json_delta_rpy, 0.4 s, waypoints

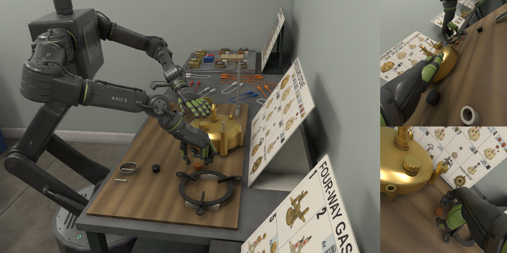R 491 -459 44, 0 1 -100, 100 -2 0, 41, tips 15 19 124, 23 75 126, 7 75 125, -10 40 66, -22 39 60. L 475 -170 32, 18 -34 -92, -41 83 -39, 30, tips 55 -104 74, 27 -144 97, 4 -153 102, -17 -144 98, -40 -123 85. Base. Camera 492 -1297 601, -2 89 -46, 100 -1 -5

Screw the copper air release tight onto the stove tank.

{"right": {"position": {"x": 0.4, "y": -0.2, "z": -13.9}, "thumb": {"thumb_x": -0.1, "thumb_y": 0.3, "thumb_z": 0.0}, "middle": {"middle_x": 0.0, "middle_y": -0.1, "middle_z": 0.0}, "ring": {"ring_x": -0.1, "ring_y": -0.5, "ring_z": -0.4}, "little": {"little_x": 0.3, "little_y": -0.1, "little_z": 0.0}}, "left": {"position": {"x": -0.7, "y": -0.1, "z": -1.6}, "rotation": {"roll": 0.7, "pitch": 0.5, "yaw": 0.0}, "grip": 0.29, "thumb": {"thumb_x": -0.3, "thumb_y": -0.4, "thumb_z": 0.1}, "index": {"index_x": -0.1, "index_y": 0.0, "index_z": 0.0}, "middle": {"middle_x": 0.1, "middle_y": 3.1, "middle_z": 3.4}, "ring": {"ring_x": -0.2, "ring_y": 0.3, "ring_z": 0.3}, "little": {"little_x": -0.1, "little_y": 0.0, "little_z": 0.0}}}
